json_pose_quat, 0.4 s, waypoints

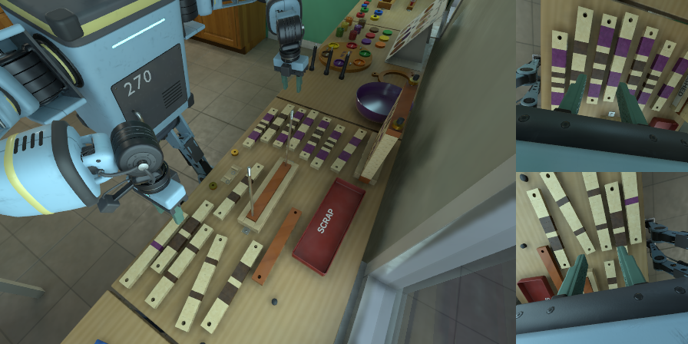R 392 -288 238, 0 -9 -100, -100 0 0, 44. L 400 346 196, 10 12 -99, 99 -1 10, 45. Base. Camera 700 -384 733, -31 49 -81, 86 51 -2
{"right": {"position": [0.392, -0.288, 0.238], "rotation": [0.032, 0.705, -0.708, 0.030], "gripper": 0.044}, "left": {"position": [0.400, 0.346, 0.196], "rotation": [0.006, -0.706, -0.704, -0.078], "gripper": 0.045}, "base": [0.000, 0.000, 0.000]}

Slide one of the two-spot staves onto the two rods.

{"right": {"position": [0.397, -0.338, 0.101], "rotation": [0.068, 0.700, -0.708, 0.066]}, "left": {"position": [0.364, 0.330, 0.085], "rotation": [0.075, -0.700, -0.707, -0.069]}}
